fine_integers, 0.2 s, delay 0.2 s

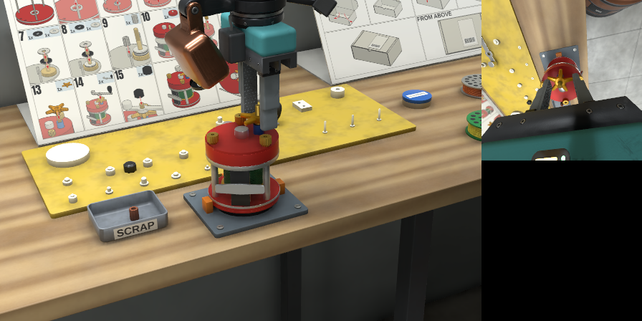R 574 280 131, 0 0 -100, -96 29 0, 41. Base. Camera -62 898 515, 66 -60 -45, -69 -73 -3
57448,27976,13089,-18741,25182,12,4139,0,0,0

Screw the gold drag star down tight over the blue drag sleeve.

57560,28086,13137,-3408,31214,-38,3630,-11,-1,3
